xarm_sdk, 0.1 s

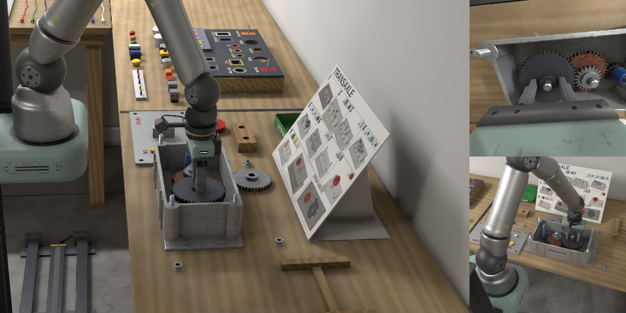R 390 -237 92, 0 0 -100, -1 100 0, 46. Camera 173 -1766 957, 17 87 -46, 99 -16 6
arm.set_servo_cartesian([389.9, -237.2, 92.4, -179.9, 0.2, -179.4])
arm.set_gripper_position(353)

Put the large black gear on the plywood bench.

arm.set_gripper_position(44)
